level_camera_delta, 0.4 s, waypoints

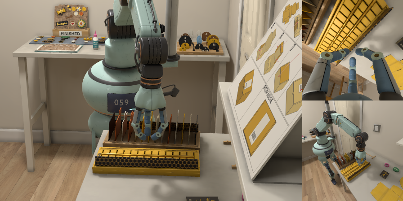R -4 565 1316, -4 100 2, 11 3 -99, 19, tips 0 -18 147, 15 8 146, -15 9 146. Base. Camera 689, 0 33 94, 100 -1 0

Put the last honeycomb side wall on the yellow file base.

R505490551503439499499t500500500i500500500m500500500 B500500500
